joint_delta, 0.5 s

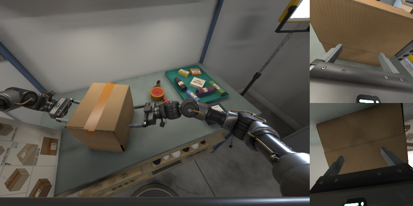R joints 53 21 -75 97 -28 -1 54, 485 109 987, 7 94 -34, -100 8 1, 110. L joints 79 58 -114 64 -36 78 23, 505 397 988, -7 -94 -34, -100 7 0, 109. Torso joints 817. Base. Head 0 49. Camera 128 0 1509, 65 0 -76, 0 -100 0

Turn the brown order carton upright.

R506461498470497494499500 L477513559560495440525500 B500500500
